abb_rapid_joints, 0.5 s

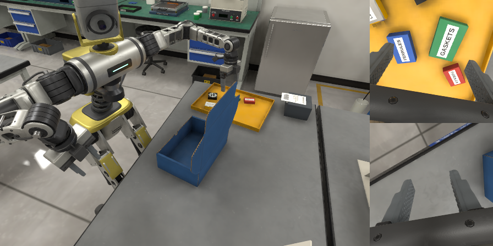R joints 115 95 -98 131 113 -94 39, 279 -312 188, 0 28 -96, 0 96 28, 50. L joints 119 94 -119 105 88 -83 1, 360 477 99, 11 -3 -99, 19 98 -1, 99. Torso joints 346. Base. Camera 752 -517 702, -43 64 -64, 83 56 1
T_ROB_R: MoveAbsJ [115.3,95.2,-98.1,130.5,112.8,-94.5,38.5], vmax, fine, tool0;
T_ROB_R: g_MoveTo 49.7;
T_ROB_L: MoveAbsJ [118.6,94.0,-119.4,105.1,88.2,-83.3,0.7], vmax, fine, tool0;
T_ROB_L: g_MoveTo 99.1;
Set_torso [346.0];
Set_base [0.0,0.0,0.0];

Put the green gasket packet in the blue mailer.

T_ROB_L: MoveAbsJ [117.0,95.0,-119.2,99.7,88.2,-81.8,-7.1], vmax, fine, tool0;
